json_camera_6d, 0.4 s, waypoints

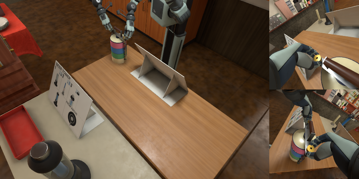R -174 -454 1308, 34 54 77, 20 76 -62, 19, tips 12 19 104, 20 50 106, 5 51 106, -8 34 55. L -66 -373 1246, -38 69 62, -34 -73 60, 17, tips 12 -24 105, 21 -53 106, 5 -53 105, -8 -34 53. Base. Camera 979, 2 -63 -77
{"right": {"position": [-0.174, -0.454, 1.308], "rotation": [0.919, -0.365, -0.146, 0.202, 0.757, -0.622], "gripper": 0.019, "thumb": [0.012, 0.019, 0.104], "index": [0.020, 0.050, 0.106], "middle": [0.005, 0.051, 0.106], "ring": [-0.008, 0.034, 0.055]}, "left": {"position": [-0.066, -0.373, 1.246], "rotation": [-0.859, -0.017, -0.511, -0.341, -0.726, 0.597], "gripper": 0.017, "thumb": [0.012, -0.024, 0.105], "index": [0.021, -0.053, 0.106], "middle": [0.005, -0.053, 0.105], "ring": [-0.008, -0.034, 0.053]}, "base": [0.000, 0.000, 0.000]}

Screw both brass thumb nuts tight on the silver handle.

{"right": {"position": [-0.175, -0.455, 1.309], "rotation": [0.938, -0.221, -0.268, -0.001, 0.770, -0.638], "gripper": 0.002, "thumb": [0.014, 0.040, 0.098], "index": [0.017, 0.038, 0.102], "middle": [0.004, 0.042, 0.101], "ring": [-0.008, 0.034, 0.051]}, "left": {"position": [-0.066, -0.373, 1.245], "rotation": [-0.904, -0.150, -0.400, -0.153, -0.760, 0.632], "gripper": 0.002, "thumb": [0.014, -0.047, 0.097], "index": [0.019, -0.042, 0.102], "middle": [0.004, -0.045, 0.102], "ring": [-0.008, -0.034, 0.051]}, "base": [0.000, 0.000, 0.000]}
